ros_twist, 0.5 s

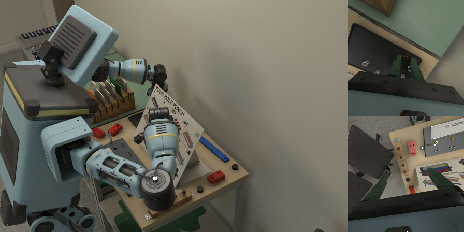R 341 -295 241, 0 0 -100, 1 100 0, 110. L 636 300 48, -6 20 -98, 97 25 0, 25. Base. Camera -168 -1279 1280, 40 69 -60, 85 -53 -4

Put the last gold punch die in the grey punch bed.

right_twist: {linear: {x: 0.000, y: 0.000, z: 0.000}, angular: {x: 0.00, y: 0.00, z: 0.00}}
right_gripper: {position: 0.110}
left_twist: {linear: {x: -0.001, y: 0.000, z: -0.050}, angular: {x: 0.00, y: 0.00, z: 0.00}}
left_gripper: {position: 0.025}
cmd_vel: {linear: {x: 0.000, y: 0.000}, angular: {z: 0.000}}
